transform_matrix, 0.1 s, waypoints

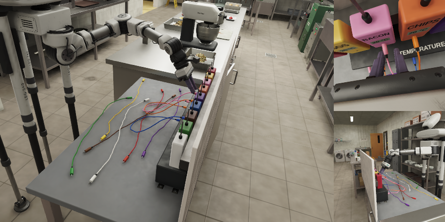R 846 149 182, 55 0 -83, -3 -100 -2, 23. Base. Camera 1002 -885 717, -22 81 -55, 95 31 9
matrix: 0.834 -0.027 0.552 0.846 -0.031 -1.000 -0.002 0.149 0.551 -0.016 -0.834 0.182; gripper: 0.023
base: 0.000 0.000 0.000

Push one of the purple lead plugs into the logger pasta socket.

matrix: 0.816 -0.289 0.500 0.814 -0.253 -0.957 -0.141 0.086 0.519 -0.011 -0.855 0.202
